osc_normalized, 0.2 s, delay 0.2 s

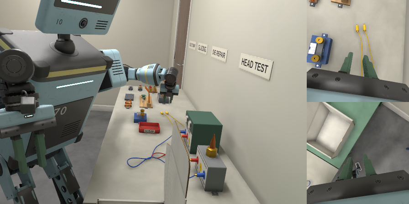R 397 -339 1069, 25 -5 -97, -19 -98 0, 28. L 171 732 943, -26 42 -87, 86 51 -1, 28. Base. Camera 848 -629 1367, -48 83 -28, 85 51 8

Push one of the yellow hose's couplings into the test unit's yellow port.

[0.000, 0.000, 0.000, 0.000, 0.000, 0.000, 0.48, -0.153, 0.266, -0.153, 0.003, 0.001, 0.167, 0.48, 0.000, 0.000, 0.000]
